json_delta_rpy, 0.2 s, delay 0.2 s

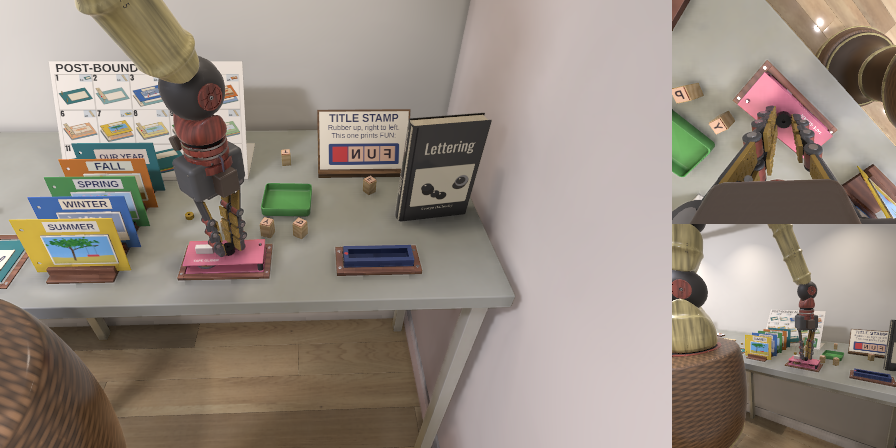R 440 -168 54, 1 0 -100, -93 38 -1, 20. Base. Camera -5 -513 567, 71 23 -66, 32 -95 2

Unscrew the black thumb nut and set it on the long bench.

{"arm": {"position": {"x": 0.3, "y": 0.5, "z": 0.1}, "rotation": {"roll": -0.1, "pitch": 0.1, "yaw": 22.5}, "grip": 0.08}}
